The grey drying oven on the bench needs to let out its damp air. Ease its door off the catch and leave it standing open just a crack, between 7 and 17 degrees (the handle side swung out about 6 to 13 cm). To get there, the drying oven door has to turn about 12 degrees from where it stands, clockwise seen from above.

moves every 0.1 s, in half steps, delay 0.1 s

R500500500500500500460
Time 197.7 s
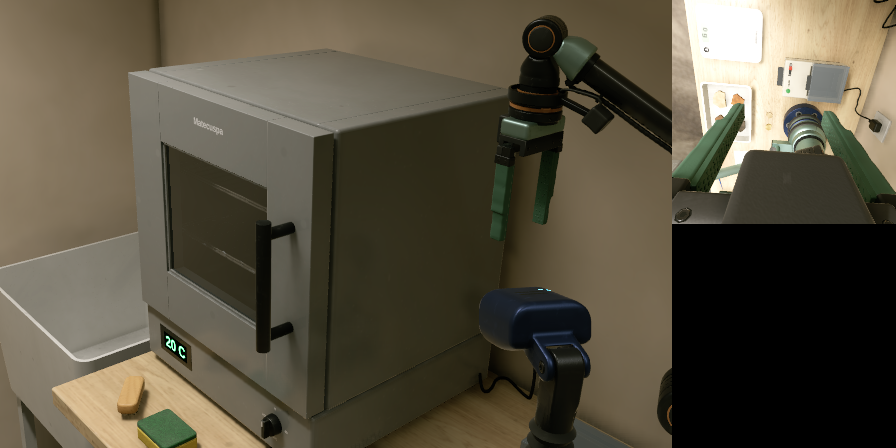C523 R560602484500600500575500566080

R494502500502502504460
R486506504505506510460
R469514507507514519460
R450522511512522532460
R430530512512528546500
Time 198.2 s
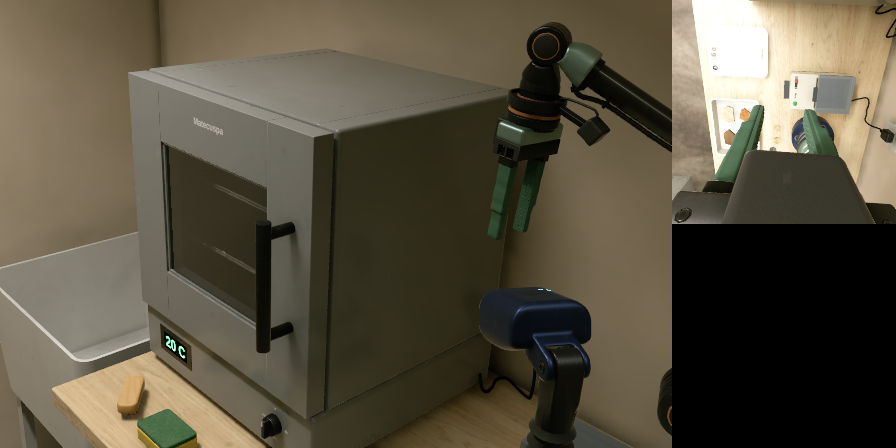C523 R554605486486599506581508559031

R416536513512534559500
R407538513508536566500
R403536512501536571500
R408532509495532571500
R413530507492528568500
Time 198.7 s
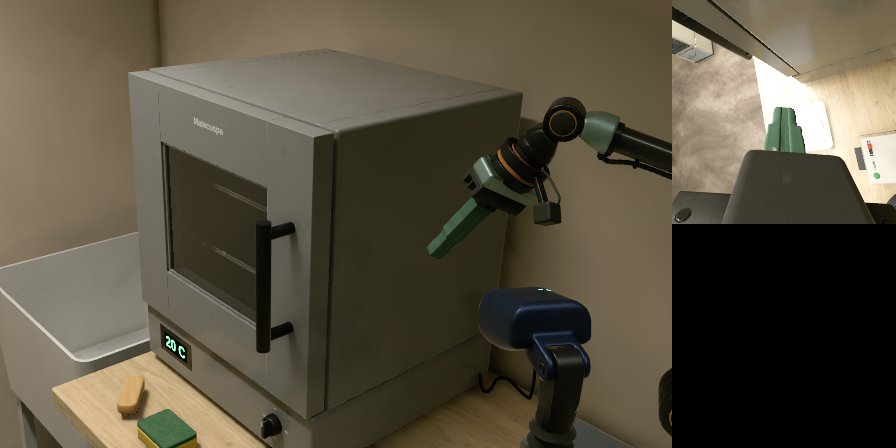C523 R530614489437574524577554533000

R418526507489522566500
R422524506486518563500
R427524504483514563500
R431524505481512561500
R437522505480508558500
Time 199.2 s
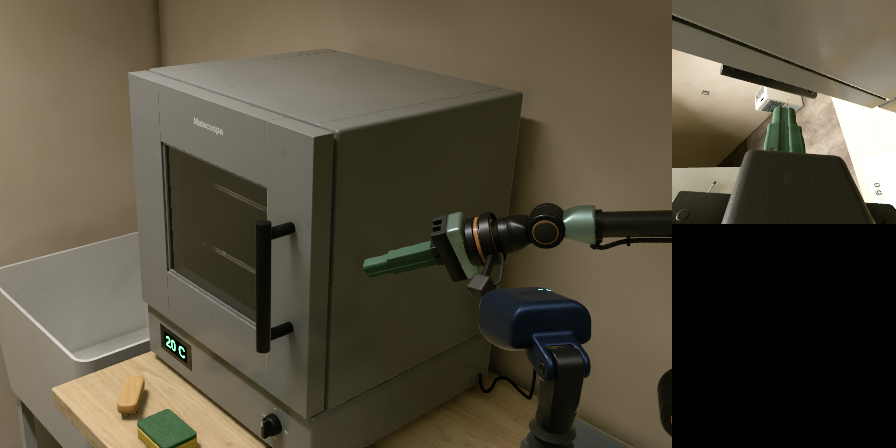C523 R510621491410532530537592513000

R445518504483504552500
R453514504485502543500
R466510505489500533500
R479506503494500522500
R490502502498500511500
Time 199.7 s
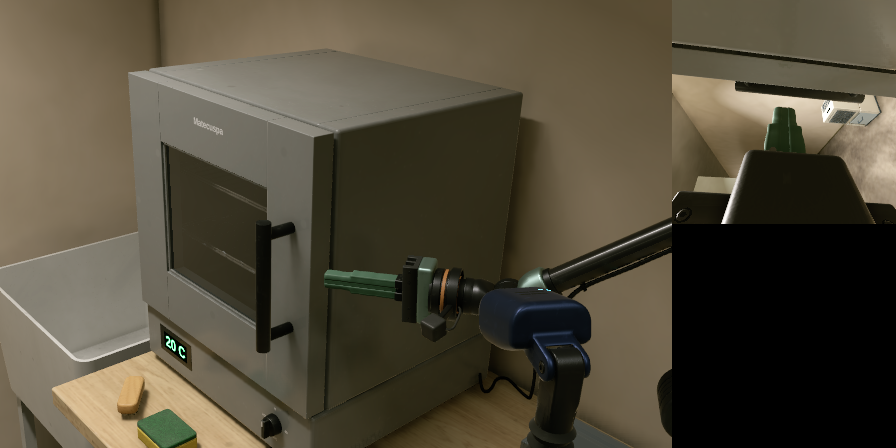C523 R499625492405502530502600501000

R496500502499500504500
hold
hold
R497498500
R486498501
R470500503
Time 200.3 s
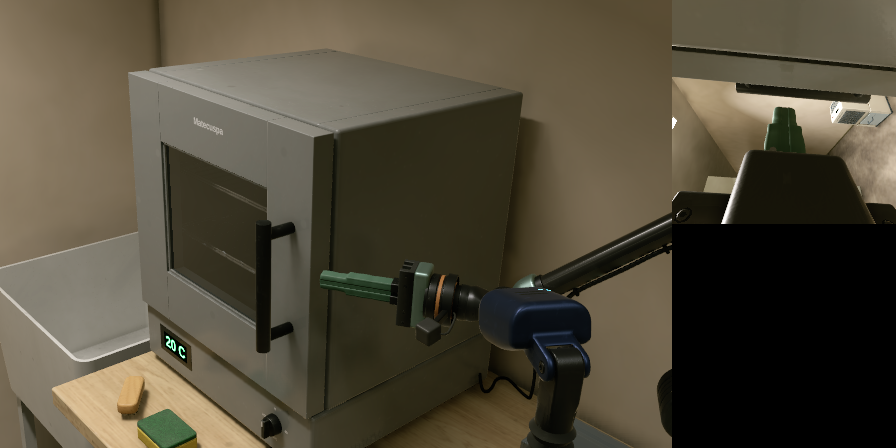C523 R498625493405500530500600500000

R455500508
R447500514500500500500
R448500515
R454500512
R464500510
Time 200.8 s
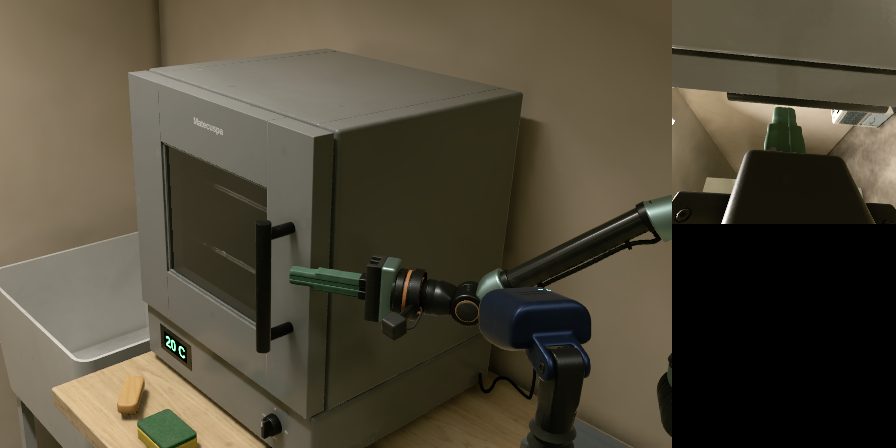C523 R485625496404500529500600500000

R475500507
R479500500500498500500
R478500491
R477500487500496500500
R468500482
